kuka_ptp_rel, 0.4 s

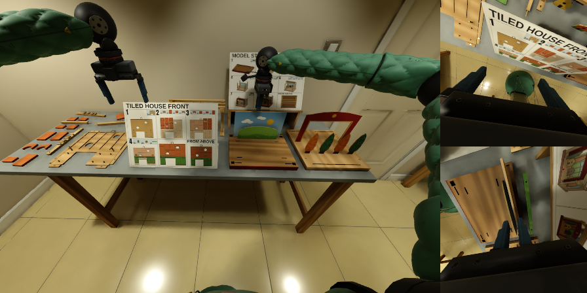R joints 106 48 -101 98 -80 89 -33, 810 -259 187, 0 0 -100, 99 -12 0, 17. L joints 115 56 -96 112 -72 98 -123, 687 276 298, 0 0 -100, 0 -100 0, 110. Torso joints 553. Base. Camera 147 -7 517, 75 -7 -65, -9 -100 0

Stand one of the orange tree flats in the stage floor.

R: PTP_REL {A1 1.88, A2 8.17, A3 1.25, A4 5.30, A5 0.23, A6 3.23, A7 -2.41}
R: GRIP(21.6)
